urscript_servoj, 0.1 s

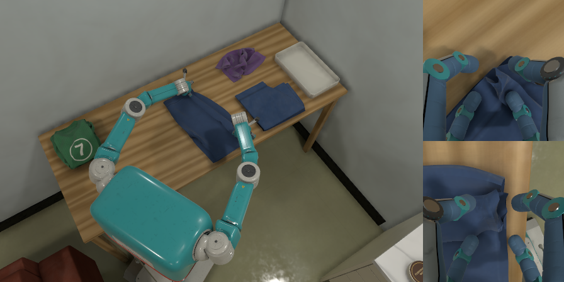R joints 90 12 -77 37 78 -79 -155, 636 -74 827, 20 -10 -98, -93 -33 -16, 50, tips 0 -32 123, 32 0 123, 0 32 123, -32 0 123. L joints 86 38 -98 42 -103 51 15, 735 361 821, 51 27 -82, 83 -40 38, 43, tips 0 28 123, 28 0 123, 0 -28 123, -28 0 123. Torso joints 362. Base. Camera -158 -381 2351, 40 25 -88, 54 -84 0
servoj([1.5652, 0.2167, -1.3420, 0.6536, 1.3565, -1.3819, -2.6999]) # right
rq_move(153) # right
set_thumb([0.000, -0.032, 0.123]) # right
set_index([0.032, 0.000, 0.123]) # right
set_middle([0.000, 0.032, 0.123]) # right
set_ring([-0.032, 0.000, 0.123]) # right
servoj([1.4999, 0.6578, -1.7174, 0.7355, -1.7934, 0.8835, 0.2579]) # left
rq_move(168) # left
set_thumb([0.000, 0.028, 0.123]) # left
set_index([0.028, 0.000, 0.123]) # left
set_middle([0.000, -0.028, 0.123]) # left
set_ring([-0.028, 0.000, 0.123]) # left
set_torso([0.362])
set_base([0.000, 0.000, 0.0000])

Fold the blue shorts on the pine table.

servoj([1.5676, 0.2139, -1.3405, 0.6437, 1.3578, -1.3826, -2.7069]) # right
set_middle([0.000, 0.032, 0.122]) # right
servoj([1.5016, 0.6549, -1.7195, 0.7316, -1.7971, 0.8831, 0.2593]) # left
set_index([0.029, 0.000, 0.123]) # left
set_middle([0.000, -0.029, 0.123]) # left
set_ring([-0.028, 0.000, 0.124]) # left
set_base([0.000, 0.000, -0.0004])
